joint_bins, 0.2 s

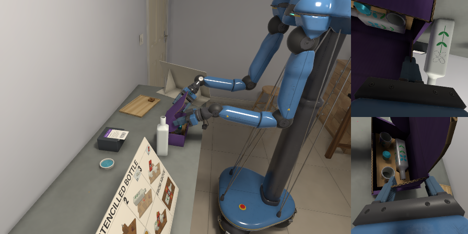R joints -9 9 88 41 -60 76, 592 -9 128, 48 64 -60, 78 -1 62, 68. L joints 0 -10 106 -2 -34 3, 573 217 148, 89 1 -46, -2 100 -2, 2. Torso joints 733. Base. Camera 430 1205 773, 13 -85 -51, -98 -18 5

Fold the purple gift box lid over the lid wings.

128 129 127 128 127 127 159 128 128 128 128 128 128 0 128 128 128 128
